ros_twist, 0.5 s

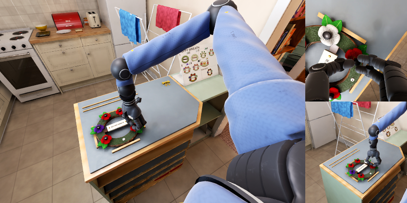R 584 -176 67, -6 -3 -100, -90 -44 6, 4, tips 0 -16 159, 15 13 161, -15 9 159. Base. Camera 129 -45 683, 65 -35 -68, -48 -88 0

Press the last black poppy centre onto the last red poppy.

twist: {linear: {x: 0.016, y: -0.001, z: -0.010}, angular: {x: 0.00, y: 0.00, z: 0.00}}
gripper: {position: 0.000}
thumb: {thumb_x: 0.000, thumb_y: 0.000, thumb_z: 0.000}
index: {index_x: 0.000, index_y: -0.001, index_z: -0.003}
middle: {middle_x: 0.000, middle_y: 0.000, middle_z: 0.000}
cmd_vel: {linear: {x: 0.000, y: 0.000}, angular: {z: 0.000}}
